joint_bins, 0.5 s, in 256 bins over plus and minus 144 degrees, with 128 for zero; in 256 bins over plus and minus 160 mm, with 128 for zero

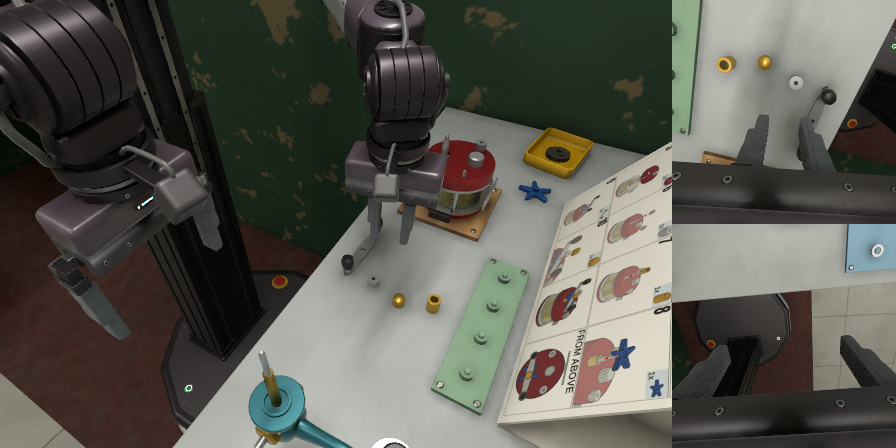R joints -49 -8 9 133 -14 -83 2, 209 -243 177, 0 0 -100, 0 -100 0, 110. L joints -3 5 -39 89 -15 -84 -23, 335 0 89, 0 1 -100, -98 -22 0, 30. Torso joints 915. Base. Camera 485 -369 489, -39 60 -70, 86 51 -3

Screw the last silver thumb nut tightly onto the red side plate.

128 128 128 128 128 128 128 255 130 125 123 120 137 132 138 69 128 128 128 128
